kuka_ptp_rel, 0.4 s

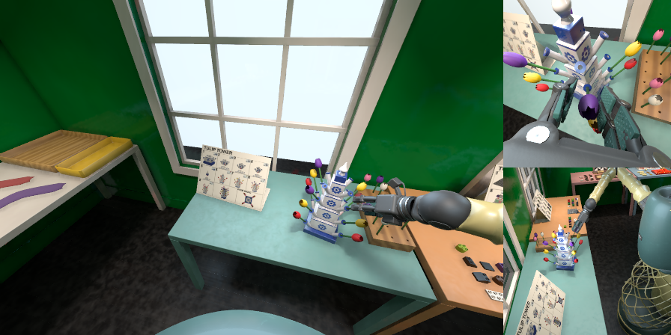R joints 141 68 32 136 -117 -36 77, 634 -248 303, 59 35 -73, 14 -93 -33, 44. Torso joints 651. Base. Camera 134 23 792, 76 21 -61, 27 -96 0

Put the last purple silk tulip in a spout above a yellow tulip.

PTP_REL {A1 9.38, A2 4.81, A3 -2.48, A4 0.57, A5 11.30, A6 -4.33, A7 -10.56}
